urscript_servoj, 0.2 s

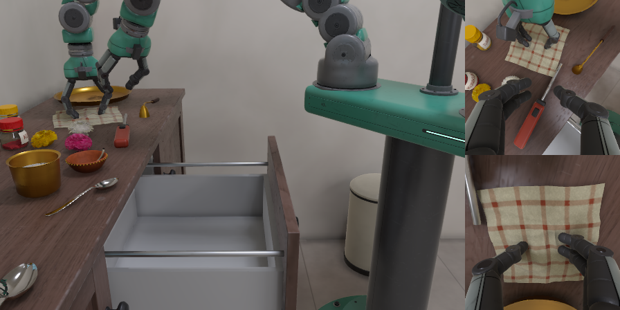R joints 58 20 -22 9 21 26 -8, 676 -537 817, 1 0 -100, 96 -27 1, 47, tips 0 -32 145, 12 33 146, -12 32 147. L joints -17 19 -16 10 39 18 32, 638 -388 910, 12 -52 -85, -99 -4 -12, 34, tips 0 26 145, 12 -25 147, -12 -25 147. Camera 982 582 1102, -53 -77 -35, -82 57 -1
servoj([1.0177, 0.3440, -0.3870, 0.1620, 0.3752, 0.4451, -0.1393]) # right
rq_move(160) # right
set_thumb([0.000, -0.032, 0.145]) # right
set_index([0.012, 0.033, 0.146]) # right
set_middle([-0.012, 0.032, 0.147]) # right
servoj([-0.2921, 0.3385, -0.2715, 0.1731, 0.6766, 0.3150, 0.5568]) # left
rq_move(186) # left
set_thumb([0.000, 0.026, 0.145]) # left
set_index([0.012, -0.025, 0.147]) # left
set_middle([-0.012, -0.025, 0.147]) # left

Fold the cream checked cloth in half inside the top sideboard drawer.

servoj([1.0325, 0.3241, -0.4115, 0.1853, 0.4437, 0.4291, -0.2831]) # right
rq_move(156) # right
set_thumb([0.000, -0.035, 0.145]) # right
set_index([0.012, 0.032, 0.147]) # right
set_thumb([0.000, 0.026, 0.146]) # left
